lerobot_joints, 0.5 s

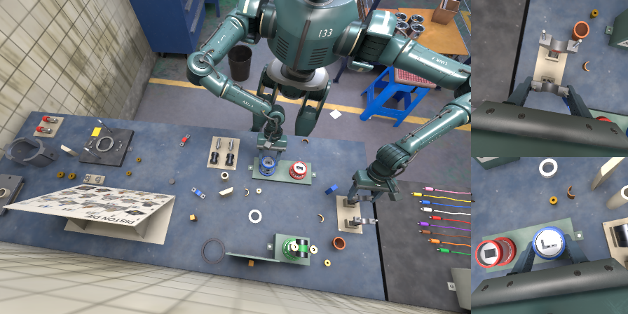R joints 91 13 -112 105 54 -66 90, 460 23 893, 47 12 -87, 26 -97 0, 56. L joints 107 68 -122 107 73 -62 58, 488 376 933, 33 10 -94, 25 -97 -1, 66. Torso joints 413. Base. Camera 814 56 1697, -37 -19 -91, -38 92 -4
{"right_j1.pos": 90.9, "right_j2.pos": 13.3, "right_j3.pos": -111.9, "right_j4.pos": 105.4, "right_j5.pos": 53.5, "right_j6.pos": -65.9, "right_j7.pos": 90.1, "right_grip.pos": 51, "left_j1.pos": 106.9, "left_j2.pos": 68.5, "left_j3.pos": -121.5, "left_j4.pos": 107.1, "left_j5.pos": 73.1, "left_j6.pos": -62.2, "left_j7.pos": 58.3, "left_grip.pos": 60, "t1.pos": 412.7, "forward.pos": 0.0, "left.pos": 0.0, "turn_left.pos": 0.0}

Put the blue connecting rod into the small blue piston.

{"right_j1.pos": 90.3, "right_j2.pos": 12.9, "right_j3.pos": -111.3, "right_j4.pos": 102.8, "right_j5.pos": 58.4, "right_j6.pos": -65.4, "right_j7.pos": 86.2, "right_grip.pos": 43, "left_j1.pos": 106.5, "left_j2.pos": 68.4, "left_j3.pos": -121.5, "left_j4.pos": 107.1, "left_j5.pos": 72.7, "left_j6.pos": -61.9, "left_j7.pos": 58.6, "left_grip.pos": 49, "t1.pos": 416.3, "forward.pos": 0.0, "left.pos": 0.0, "turn_left.pos": 0.0}
